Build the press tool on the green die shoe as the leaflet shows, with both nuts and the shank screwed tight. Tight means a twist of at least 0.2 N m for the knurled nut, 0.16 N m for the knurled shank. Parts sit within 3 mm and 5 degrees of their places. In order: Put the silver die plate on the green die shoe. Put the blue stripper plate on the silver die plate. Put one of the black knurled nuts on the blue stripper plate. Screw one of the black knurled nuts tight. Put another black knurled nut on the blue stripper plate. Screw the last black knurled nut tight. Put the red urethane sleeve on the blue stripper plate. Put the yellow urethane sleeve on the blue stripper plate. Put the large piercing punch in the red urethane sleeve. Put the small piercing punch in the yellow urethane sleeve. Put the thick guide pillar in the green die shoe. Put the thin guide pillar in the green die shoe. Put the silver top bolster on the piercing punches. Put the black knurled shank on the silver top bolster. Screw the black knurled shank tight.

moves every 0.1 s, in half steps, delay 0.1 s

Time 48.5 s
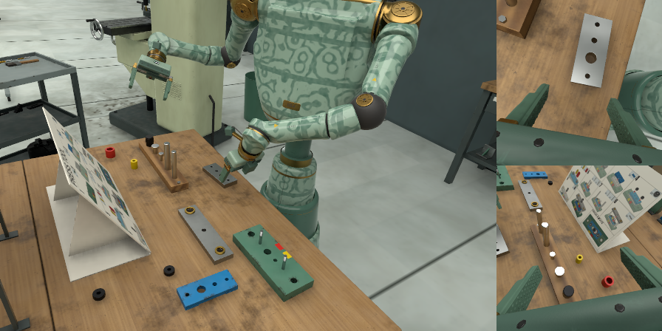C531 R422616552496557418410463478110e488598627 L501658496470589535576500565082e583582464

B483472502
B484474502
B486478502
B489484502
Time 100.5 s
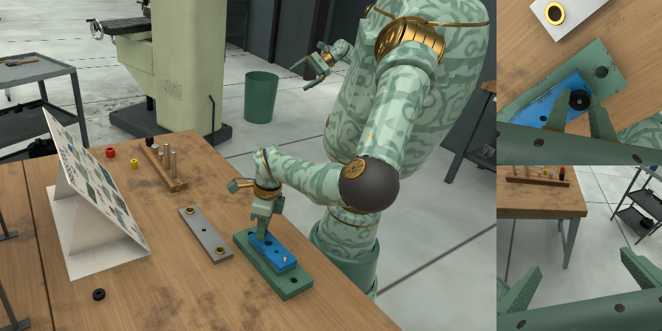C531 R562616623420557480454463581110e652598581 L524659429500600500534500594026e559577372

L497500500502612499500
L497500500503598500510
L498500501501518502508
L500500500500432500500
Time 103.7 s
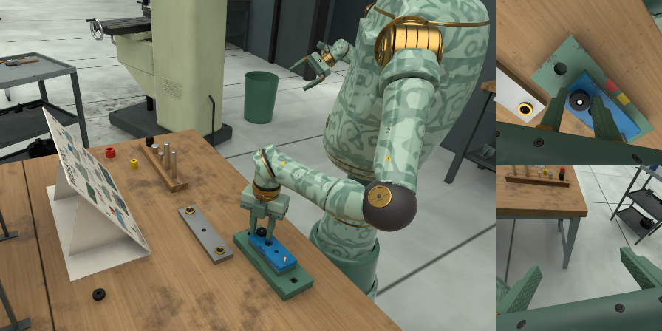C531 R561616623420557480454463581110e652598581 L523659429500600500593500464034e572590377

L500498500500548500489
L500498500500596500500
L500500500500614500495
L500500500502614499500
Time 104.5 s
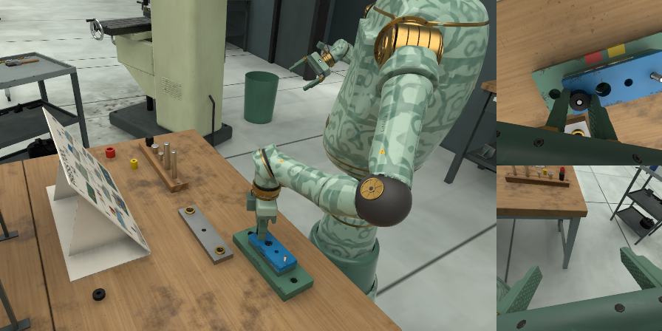C531 R561616623420557480454463581110e652598581 L523659429500600500498500400026e568586374

L500500497502614499500
L500500497500614497500
L500498497499614498500
L500498497500614500500
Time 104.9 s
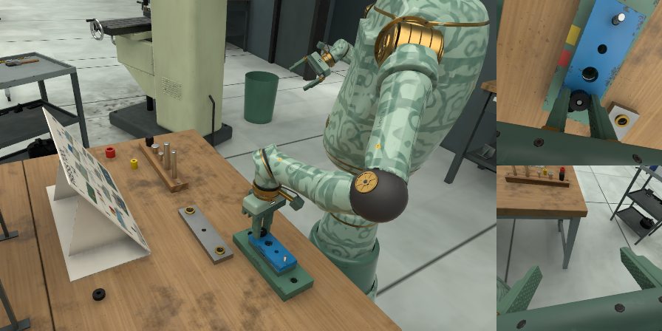C531 R562616623420557480454463581110e652598581 L523659429500600500422500437026e564582373

L500498497500614500500
L499498496500614500500e495492496
L499498496500614500500
L499498496500614500500
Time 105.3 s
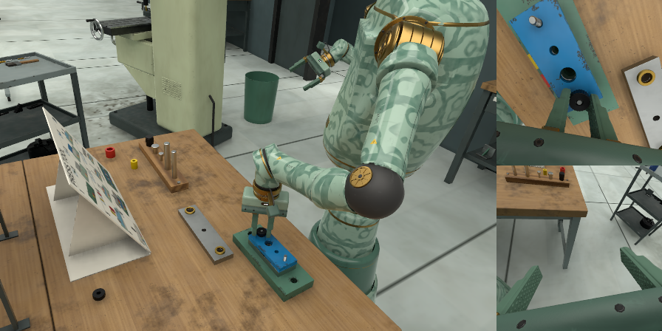C531 R561616623420557480454463581110e652598581 L523659429500600500402500518026e562580373

L499498496500614500500
L498498497500614500500
L498498497500614500500
L498498497500614500500
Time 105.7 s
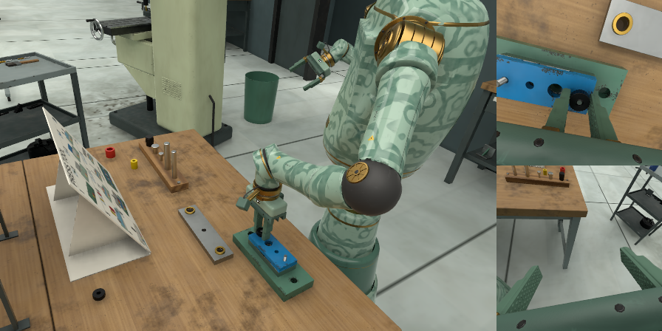C531 R561616623420557480454463581110e652598581 L524659429500600500451500587026e560578372

L498498497500614500500
L498498497500612500500
L497500500502614499500
L497500500502614499500
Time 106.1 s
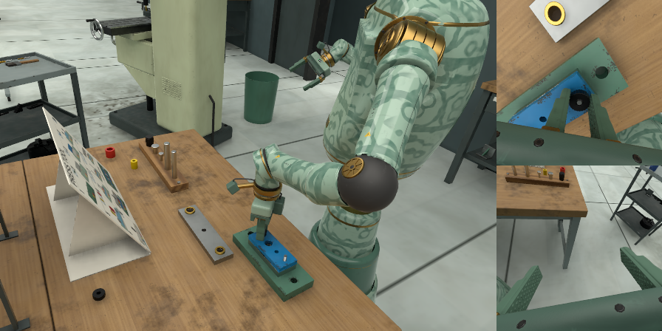C531 R561616623420557480454463581110e652598581 L524659429500600500534500594026e558576372

L497498500503614500500
L497498500503598500510e500496497
L497498500500518500509
L500500500500432500500
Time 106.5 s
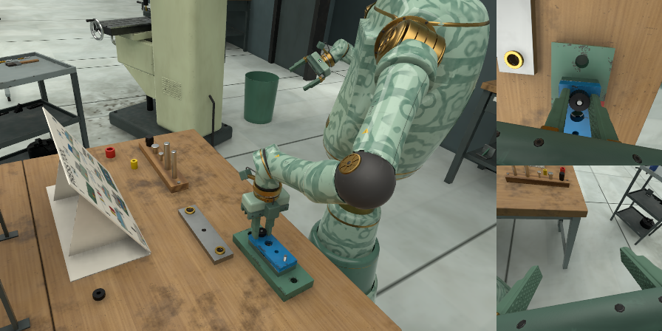C531 R561616623420557480454463581110e652598581 L523659429500600500592500539036e557575371

L503500500500392500500
L503500500500386500500
L500500500498386501500
L500500500498386501500
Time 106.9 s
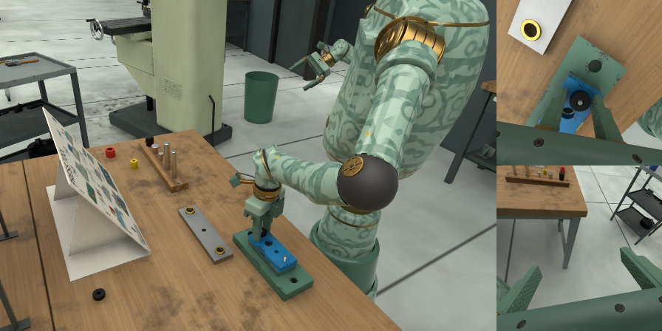C531 R561616623420557480454463581110e652598581 L523659429500600500548500588035e558576372

L498498501500386500500
L500500500500386500500
L500500500498386501500
L500500500498386501500
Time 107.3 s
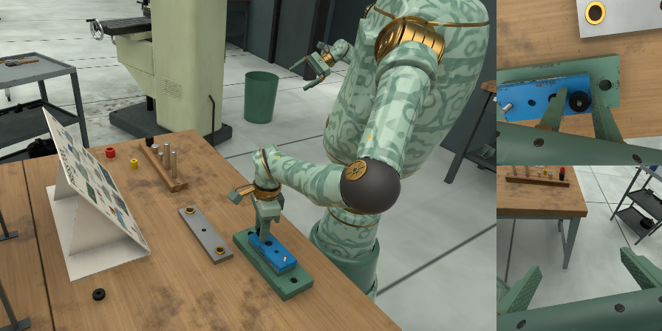C531 R561616623420557480454463581110e652598581 L523659429500600500464500593035e560578372

L500500500500386500500
L500500500500386500500e512514503
L502500499499388498500
L502498499499386498500
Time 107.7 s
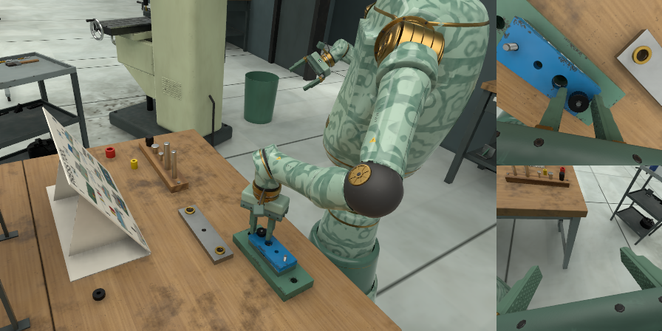C531 R561616623420557480454463581110e652598581 L523659429500600500406500533035e562580372

L500498500498386501500
L501500502498386501500
L500500500498386501500
L500500500500386500500
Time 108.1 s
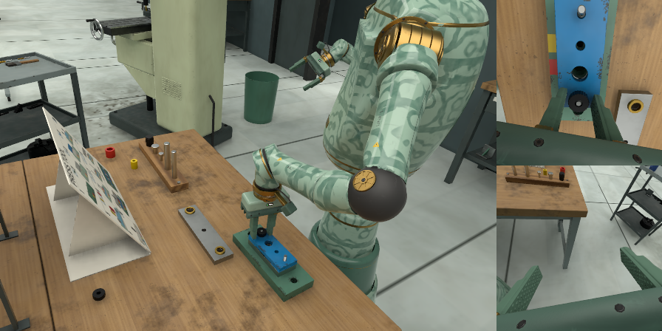C531 R561616623420557480454463581110e652599581 L523659429500600500414500450035e564582373

L500500500500386500500e518514507
L500500500500388500500
L500500500498388501500
L500500500498386501500
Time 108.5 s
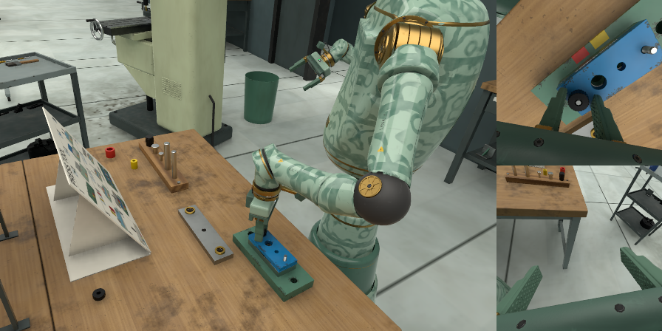C531 R561616623420557480454463581110e652598581 L523659429500600500482500402035e567585374

L500500500500386500500
L500500500500386500500
L500500500498386501500
L500498500498402501465
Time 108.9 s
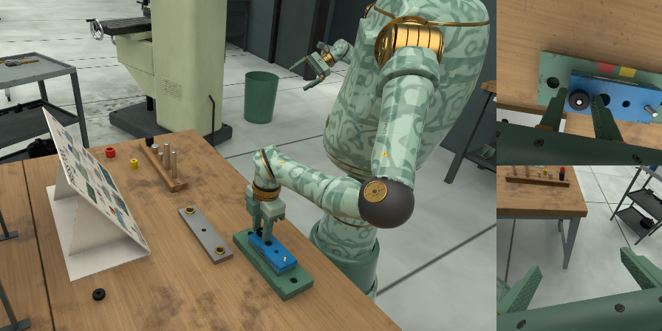C531 R561616623420557480454463581110e652598581 L523659429500600500563500423035e570588376

L500498500500480500500
L501500502502564499500e495496496
L501500502502602499500
L501500502500610500500
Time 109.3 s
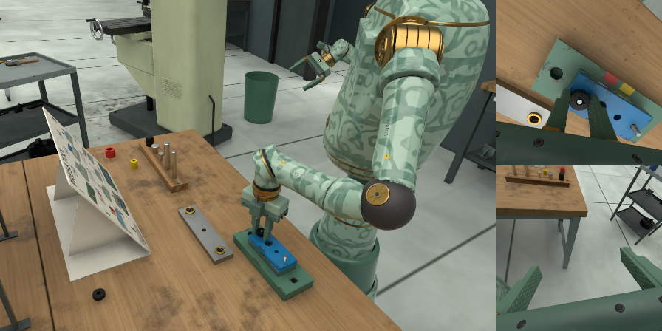C531 R561616623420557480454463581110e652598581 L523659429500600500576500435026e571589376

L503500500500608500500
L502500499502608499500
L502500499500610497500
L502500499500610497500
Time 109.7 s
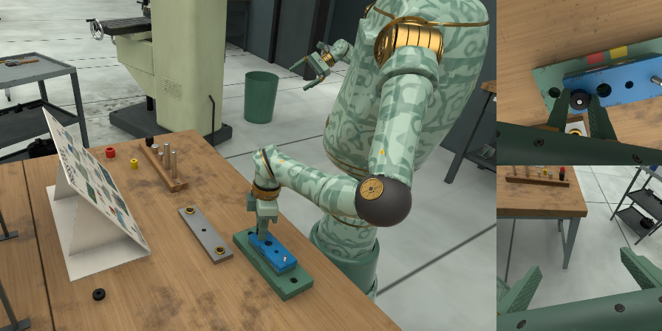C531 R561616623420557480454463581110e652598581 L523659429499600500504500400025e568585374

L503500498502608499500
L502500496502608499500
L502500496499608498500e493492498
L502500496499608498500
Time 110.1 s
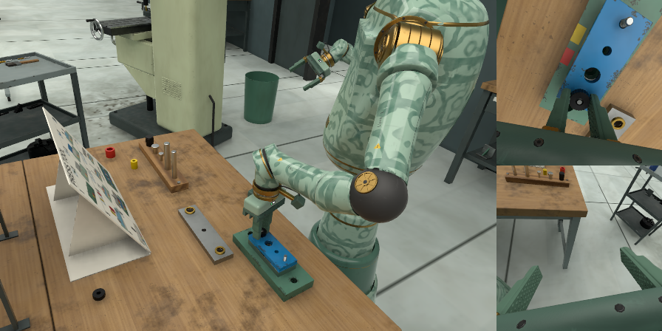C531 R561616624420557480454463581110e652598581 L523659429500600500429500430025e565583373

L501500494499608498500
L501500494499608498500
L499500496499608498500
L499500496499608498500
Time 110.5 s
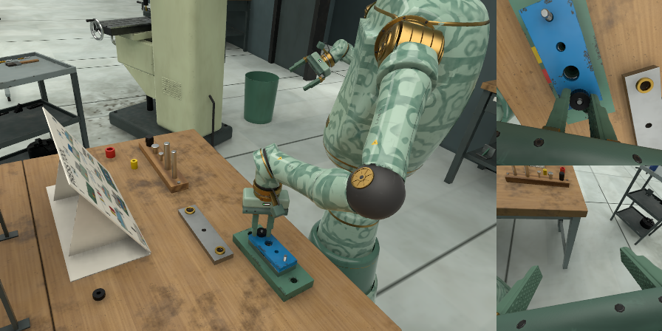C531 R562616624420557480454463581110e652598581 L523659429499600500400499505025e563581373

L499500496499608498500
L498500494499608498500
L496500495499608498500
L496500495500608500500e494496499
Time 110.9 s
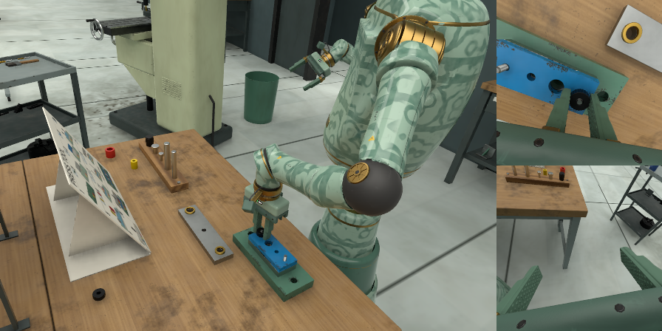C531 R562616623420557480454463581110e652598581 L524659429500600500436500577025e561578372

L498500497500608500500
L496500498500608500500
L496500498500612500500
L499500498500608500500
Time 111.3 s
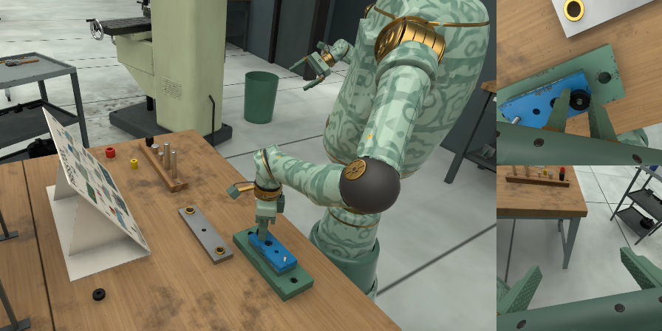C531 R561616623420557480454463581110e652598581 L524659429500600500510500599026e559577372

L500500497500588500500
L500500497500566500500
L499500498500548500500
L499500498500530500500
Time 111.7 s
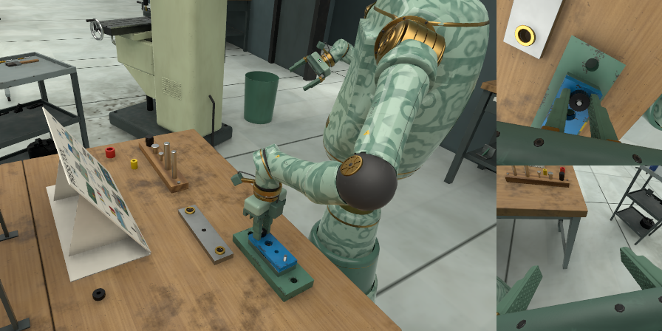C531 R562616623420557480454463581110e652598581 L523659429500600500569500572026e558576372

L499500498500516500500
hold
hold
L499500498500508500500
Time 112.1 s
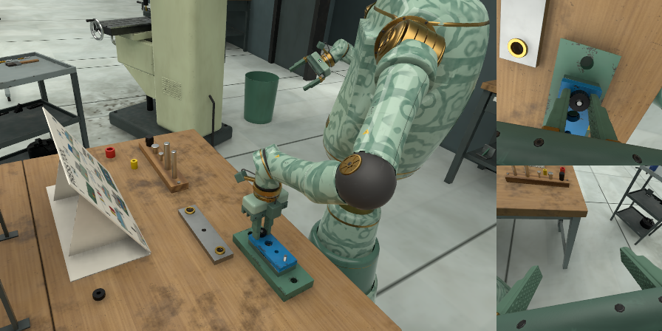C531 R561616623420557480454463581110e652598581 L523659429500600500579500562026e557575372

L499500498500516500500
L499500498500520500500
L499500498500520500500
L499500498500522500500
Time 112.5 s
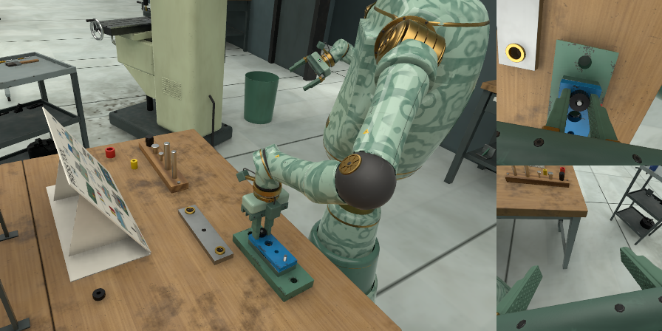C531 R561616623420557480454463581110e652598581 L523659429500600500584500554026e557575372

L499500498500522500500
L499500498500522500500
L499500498500524500500
L500500500500524500500
